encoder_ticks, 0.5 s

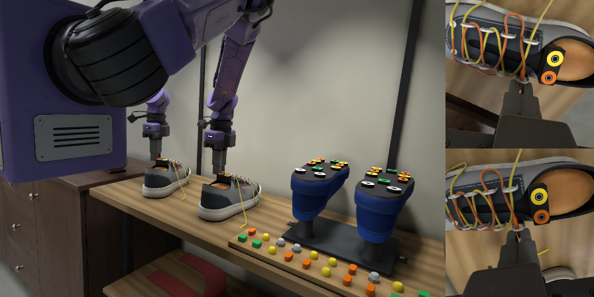R joints 128 6 36 95 -28 -57 153, 497 -67 914, 0 0 -100, -100 -5 0, 4. L joints 127 39 39 111 -51 -68 5, 467 200 913, 0 0 -100, -92 -39 0, 4. Torso joints 753. Base. Camera -131 -578 1124, 77 61 -17, 63 -78 5
3501,2120,2452,3134,1727,1401,3793,4,3488,2496,2489,3315,1464,1274,2102,4,753,0,0,2048

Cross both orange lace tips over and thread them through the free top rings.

3499,2099,2460,3120,1741,1395,3806,0,3506,2519,2472,3334,1451,1273,2098,0,753,0,0,2048
